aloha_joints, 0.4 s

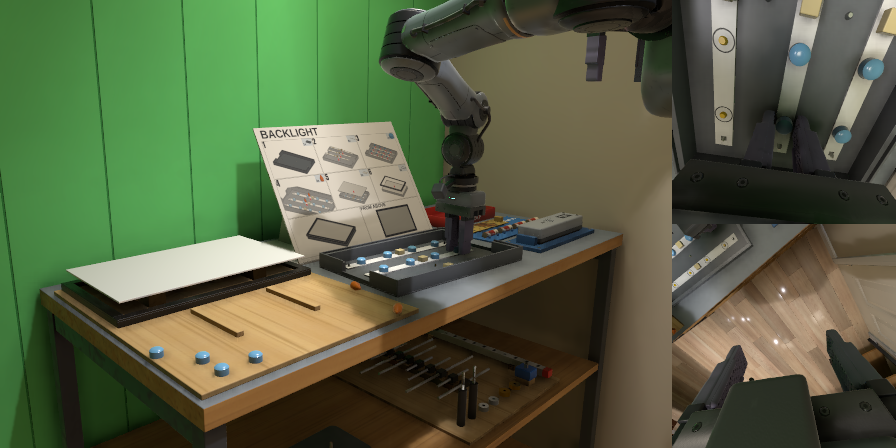R joints 149 20 -114 128 -52 43 -159, 318 -55 370, 0 0 -100, 0 -100 0, 94. L joints 82 17 -109 71 -68 0 76, 540 114 18, 0 0 -100, 94 35 0, 24. Torso joints 603. Base. Camera -516 736 342, 93 -31 -22, -31 -95 0
[1.438, 0.290, -1.898, 1.247, -1.184, -0.004, 1.330, 0.25, 2.608, 0.341, -1.986, 2.231, -0.911, 0.742, -2.775, 1.00, 0.603, 0.000, 0.000, 0.000]

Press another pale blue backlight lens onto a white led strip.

[1.462, 0.304, -1.881, 1.278, -1.212, 0.001, 1.344, 0.25, 2.607, 0.341, -1.987, 2.232, -0.911, 0.741, -2.775, 1.00, 0.603, 0.000, 0.000, 0.000]
